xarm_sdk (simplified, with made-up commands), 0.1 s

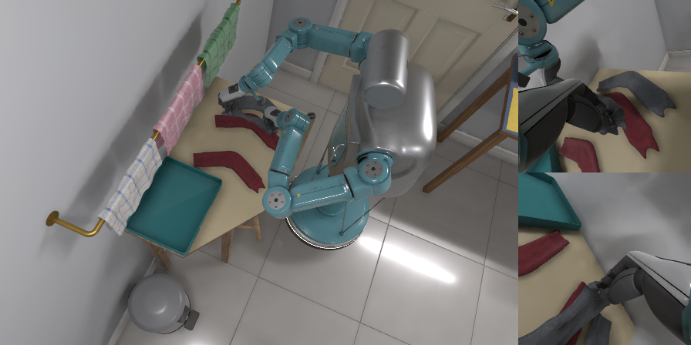R 573 -64 913, 3 1 -100, 98 20 3, 0, tips 14 37 125, 20 50 125, 4 48 126. L 399 -19 913, 1 -1 -100, -75 66 -1, 0, tips 15 -36 125, 19 -50 126, 5 -48 126. Base. Camera 464 761 2213, -3 -41 -91, -99 -14 10
right.set_servo_cartesian([573.2, -63.6, 912.8, 178.5, 0.0, 101.5])
right.set_gripper_position(0)
right.move_thumb(14.4, 36.6, 125.4)
right.move_index(19.6, 50.2, 125.4)
right.move_middle(4.5, 48.5, 125.7)
left.set_servo_cartesian([398.6, -19.5, 912.7, -179.4, 0.1, -131.3])
left.set_gripper_position(0)
left.move_thumb(14.7, -35.9, 125.4)
left.move_index(18.7, -50.5, 125.5)
left.move_middle(5.1, -47.6, 125.9)
base.move(0.0, 0.0, 0.0)

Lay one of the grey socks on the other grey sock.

right.set_servo_cartesian([565.7, -93.7, 911.8, 178.7, 0.0, 101.5])
right.move_thumb(17.3, 56.9, 118.2)
right.move_index(19.4, 36.6, 119.9)
right.move_middle(5.0, 43.2, 122.8)
left.set_servo_cartesian([391.1, -49.6, 911.7, -179.3, 0.1, -131.3])
left.move_thumb(17.2, -57.1, 118.0)
left.move_index(19.4, -36.7, 119.8)
left.move_middle(5.1, -40.5, 122.2)
